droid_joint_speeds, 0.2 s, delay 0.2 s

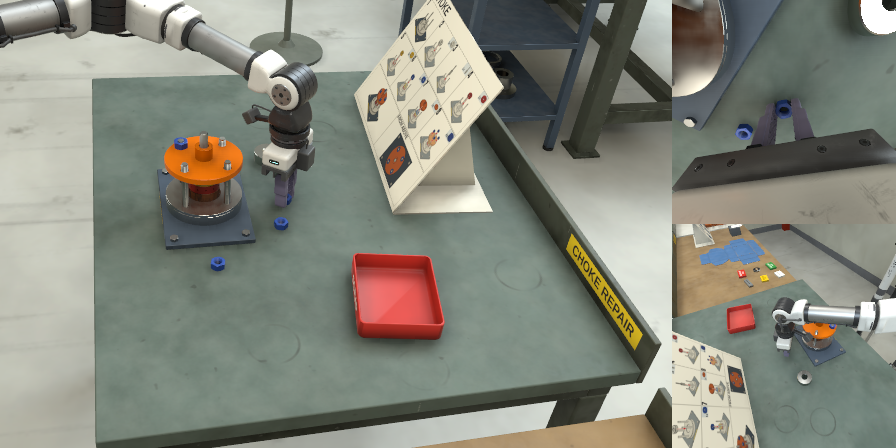R joints -25 90 99 80 88 81 -7, 815 -152 14, 0 0 -100, 74 68 0, 21. Torso joints 663. Base. Camera 327 -1217 896, 38 68 -62, 90 -42 10

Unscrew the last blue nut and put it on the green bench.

[0.00, 0.00, 0.00, 0.00, 0.00, 0.00, 0.00, 0.67, 0.000, 0.000, 0.000, 0.00]
